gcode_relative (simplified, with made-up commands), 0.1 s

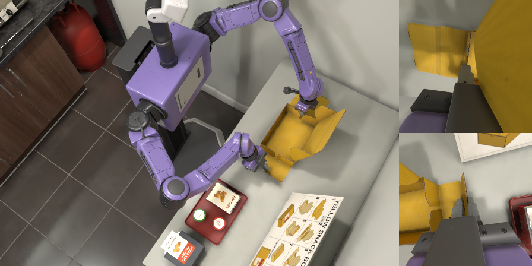R 513 -106 71, 55 1 -84, -8 -100 -6, 15. L 541 212 72, 2 0 -100, -8 -100 0, 0. Base. Camera 607 -582 1531, -26 31 -91, 87 50 -8

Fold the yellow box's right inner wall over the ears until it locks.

T1 G91 G1 X0.8 Y1.2 Z-0.1 A-0.6 B-0.3 C0.2 S0.2
